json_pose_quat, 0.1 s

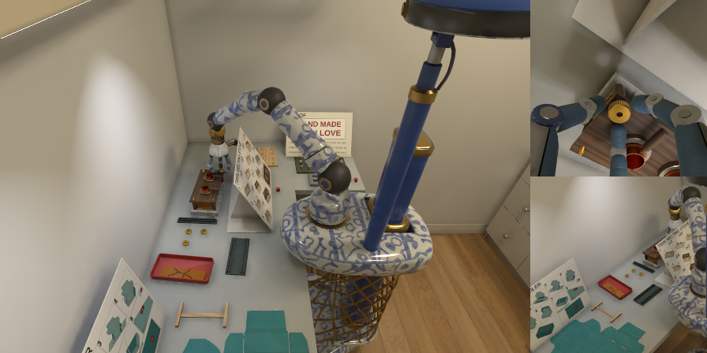R 496 -355 101, 0 1 -100, -7 100 1, 33, tips 0 -25 147, 21 12 147, -21 12 147. Base. Camera 308 827 993, -1 -78 -62, -100 1 1
{"arm": {"position": [0.496, -0.355, 0.101], "rotation": [0.001, 0.034, -0.999, -0.004], "gripper": 0.033, "thumb": [0.000, -0.025, 0.147], "index": [0.021, 0.012, 0.147], "middle": [-0.021, 0.012, 0.147]}, "base": [0.000, 0.000, 0.000]}

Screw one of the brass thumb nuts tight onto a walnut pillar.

{"arm": {"position": [0.496, -0.355, 0.100], "rotation": [0.002, 0.189, -0.982, -0.003], "gripper": 0.032, "thumb": [0.000, -0.023, 0.147], "index": [0.020, 0.011, 0.147], "middle": [-0.019, 0.011, 0.147]}}
